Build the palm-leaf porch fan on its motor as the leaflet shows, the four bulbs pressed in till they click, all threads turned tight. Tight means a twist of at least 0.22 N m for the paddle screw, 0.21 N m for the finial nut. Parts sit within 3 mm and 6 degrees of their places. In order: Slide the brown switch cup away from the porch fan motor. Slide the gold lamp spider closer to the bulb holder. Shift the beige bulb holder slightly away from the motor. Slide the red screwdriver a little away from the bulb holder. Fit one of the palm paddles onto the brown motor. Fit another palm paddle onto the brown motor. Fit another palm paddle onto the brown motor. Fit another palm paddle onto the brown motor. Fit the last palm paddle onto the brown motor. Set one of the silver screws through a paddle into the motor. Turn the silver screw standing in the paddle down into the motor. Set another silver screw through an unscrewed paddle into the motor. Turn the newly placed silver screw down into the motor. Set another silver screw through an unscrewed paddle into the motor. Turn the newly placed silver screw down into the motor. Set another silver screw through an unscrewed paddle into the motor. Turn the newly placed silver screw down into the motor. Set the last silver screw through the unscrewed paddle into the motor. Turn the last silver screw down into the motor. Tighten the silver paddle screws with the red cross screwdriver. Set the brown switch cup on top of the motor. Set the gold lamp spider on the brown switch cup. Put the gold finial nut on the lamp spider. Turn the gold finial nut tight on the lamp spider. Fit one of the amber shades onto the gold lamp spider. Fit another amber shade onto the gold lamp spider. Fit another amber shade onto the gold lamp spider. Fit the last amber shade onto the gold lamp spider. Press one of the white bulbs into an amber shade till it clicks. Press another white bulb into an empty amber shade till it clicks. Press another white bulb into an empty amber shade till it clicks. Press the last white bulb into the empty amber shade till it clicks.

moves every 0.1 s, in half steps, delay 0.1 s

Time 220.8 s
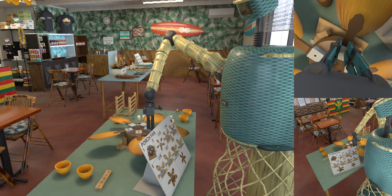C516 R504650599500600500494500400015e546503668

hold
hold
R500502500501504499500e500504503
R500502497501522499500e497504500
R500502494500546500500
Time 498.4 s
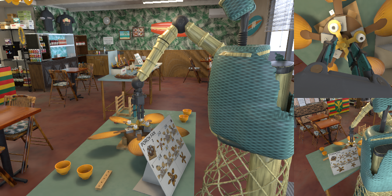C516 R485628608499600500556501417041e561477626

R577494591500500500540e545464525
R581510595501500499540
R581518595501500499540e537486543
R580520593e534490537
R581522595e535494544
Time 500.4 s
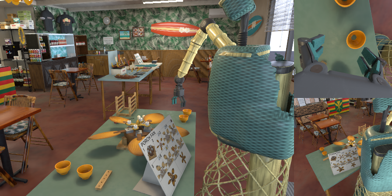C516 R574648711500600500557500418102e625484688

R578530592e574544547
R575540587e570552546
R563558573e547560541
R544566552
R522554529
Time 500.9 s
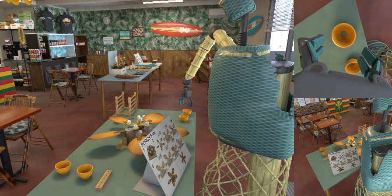C516 R593660734500600499556500417102e641499700

R504534507
R499516499
R500502497
R500498497
hold
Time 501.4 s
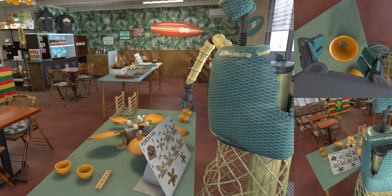C516 R595667736500600500556500417102e639503701

hold
hold
R497498497
hold
hold
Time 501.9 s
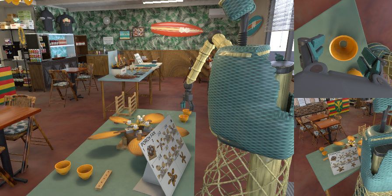C516 R595666736500600500556500417102e639503701

R500500497
R498508493
R497516492
R497516494
R498514496
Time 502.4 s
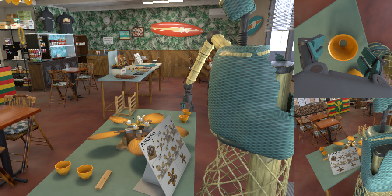C516 R594669735500600500556500417102e637504701

hold
hold
R500498500499500499478
hold
hold
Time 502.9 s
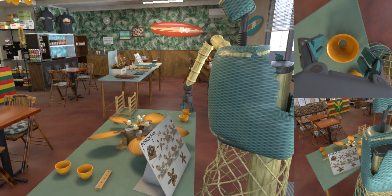C516 R594670734500600499557499418092e636505702

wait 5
R501500499
hold
hold
hold
R499482499e511488497
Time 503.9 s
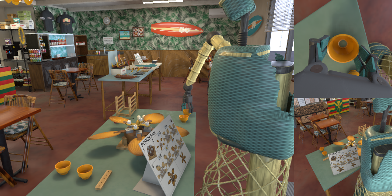C516 R595670734500600499556499417081e637505702

R494460495e515470490
R475438477501496501500e502450477
R455428455500492500500e482440467
R434434433500490500500e459440462
R419446419500488500500e442448460
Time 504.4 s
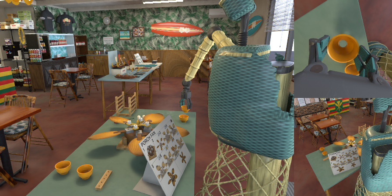C516 R586656726500600500560500420081e634492695

R414458414500488500500e431458457
R414466414499488499500e429466459
R412470412499486499500e432472458
R409470410500484500500e433474457
R411470411500484500500
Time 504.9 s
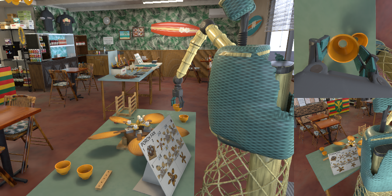C516 R562646702500600500570500429081e614482682

R411470411499484501500
R411472411499486501500e445484457
R412470412499486501500e449486458
R412470412499484501500e449488458
R411470414499484499500e449490458
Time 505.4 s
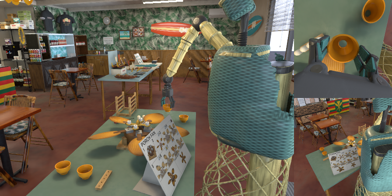C516 R538638678500600500580500440081e597477669

R412470412499484499500e450494456
R411470414499484501500e453494456
R412472412499486501500e455498458
R412472412499486501500e453500459
R409472413499484501500e455502458
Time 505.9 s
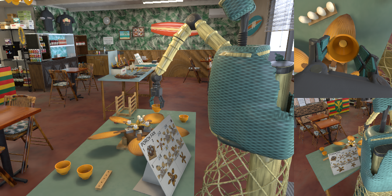C516 R513630654501600500588499452081e583476656

R409470413499484501500e455506458
R412472412500486500500e455508458
R414472414500486500500e455510458
R412472412499486501500e453514456
R412474412499486501500e455516455
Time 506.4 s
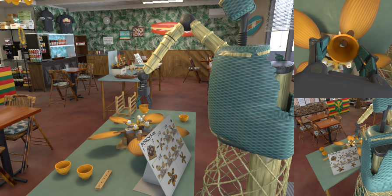C516 R489622630501600500594499465081e570478643

R411480411500486503500e450524454
R414492414499486501500e445532454
R425516428499488501500e445540459
R444538445499492501500e448548468
R471544470e465540481
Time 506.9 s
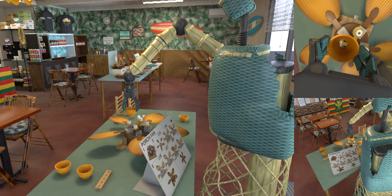C516 R467623609501600500597499476081e555488631

R491536492501498501500e481524494
R501520501
hold
R501500501
hold
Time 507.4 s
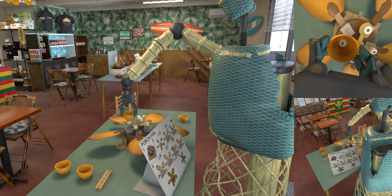C516 R466628608500600500597500476081e552491630

hold
hold
R501500501
R500500503
hold
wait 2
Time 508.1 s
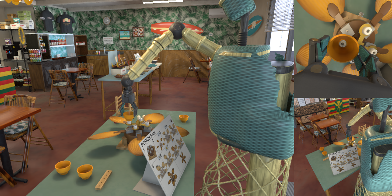C516 R466628608500600500597500476081e553491631

R500506497499500501500
R500514494
R500520494
R500522497
R500520500
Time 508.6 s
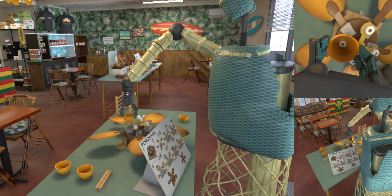C516 R466632608500600500597500476081e551493630

R500516500
hold
R500502500
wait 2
R501500499
R501500499500500500508
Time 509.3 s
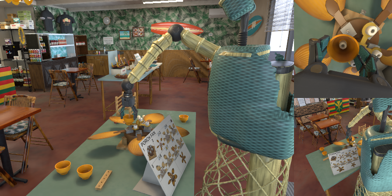C516 R466634608500600500597500476081e550494630

hold
R500498500
hold
hold
hold
R500478500
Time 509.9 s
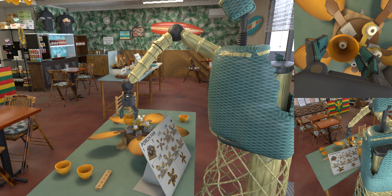C516 R466634608500600500597500476089e550494630

R504454504e522472509
R528446520e536460523
R551456539500500500513e548454531
R573478560e554456542
R587498571e557464550
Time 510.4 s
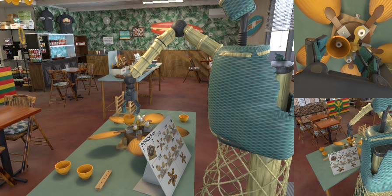C516 R474624614499600500597501476093e561484637

R593514573e554474553
R595524575e551482551
R593526573e547484546
R593526573e547488546
R592526572e547490544
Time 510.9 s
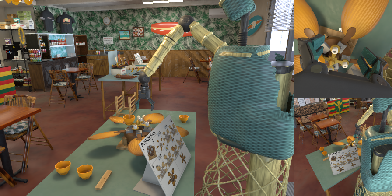C516 R499629634499600499597501477102e575478650

R593528573e548494545
R593526573e550494544
R593526573e548496542
R593526573e548498542
R592526572e550502544
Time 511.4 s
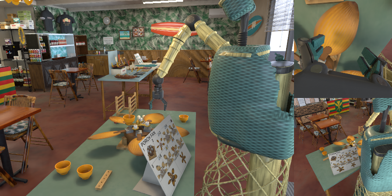C516 R525637654499600499597501477102e589477663

R592528572e551504542
R593528573e552506541
R592526572e554508542
R590524573e557510542
R592528572e557512542
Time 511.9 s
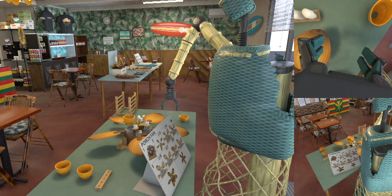C516 R550644674499600499597500477102e605479676

R592532572e557518542
R589538572e554524542
R584546568e544532541
R568558556e518540536
R551566539e495546528
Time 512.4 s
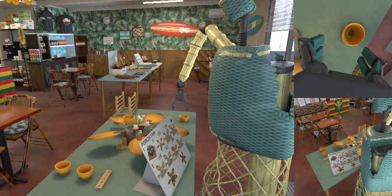C516 R575655694499600499597500476102e619488688

R526556522e477538516
R510538507e470526505
R500516497
R500504497
R499498499
